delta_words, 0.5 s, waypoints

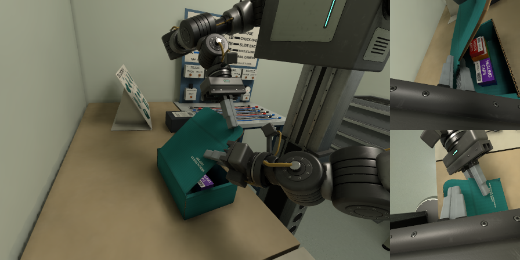R 111 164 428, 29 76 -58, -89 0 -45, 0. L 64 245 393, -65 29 70, 63 72 29, 8. Base. Camera 394, 4 41 91, 100 -10 0

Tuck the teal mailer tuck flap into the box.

R right 19 down 50 away 9 tipnear 1 tipleft 3 L right 1 down 2 tipnear 1 tipleft 1 close 7 B500500500
